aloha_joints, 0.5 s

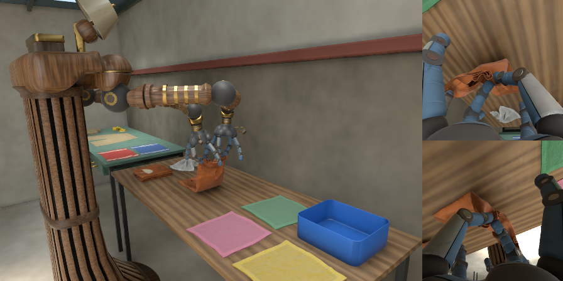R joints 47 91 -102 97 96 -86 -144, 657 -268 215, -19 -4 -98, -96 -22 19, 0, tips 0 -12 175, 115 0 177, 0 8 173, -123 0 175. L joints -7 85 -97 96 75 -88 117, 516 -256 213, 18 3 -98, -96 -22 -18, 1, tips 0 13 176, 115 0 177, 0 -8 173, -116 0 177. Torso joints 384. Base. Camera -379 -1419 649, 62 75 -22, 77 -64 -4
[-0.125, 1.488, -1.688, 1.669, 1.308, -1.537, 2.036, 0.00, 0.000, 0.013, 0.176, 0.115, 0.000, 0.177, 0.000, -0.008, 0.173, -0.116, 0.000, 0.177, 0.813, 1.593, -1.788, 1.691, 1.683, -1.506, -2.505, 0.00, 0.000, -0.012, 0.175, 0.115, 0.000, 0.177, 0.000, 0.008, 0.173, -0.123, 0.000, 0.175, 0.384, 0.000, 0.000, 0.000]

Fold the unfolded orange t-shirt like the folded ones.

[0.061, 1.520, -1.703, 1.866, 1.321, -1.541, 2.048, 0.00, 0.000, -0.001, 0.167, 0.116, 0.000, 0.176, 0.000, 0.009, 0.162, -0.116, 0.000, 0.177, 0.667, 1.600, -1.768, 1.662, 1.717, -1.510, -2.393, 0.00, 0.000, 0.001, 0.167, 0.115, 0.000, 0.177, 0.000, -0.008, 0.162, -0.129, 0.000, 0.170, 0.380, 0.000, 0.000, 0.000]
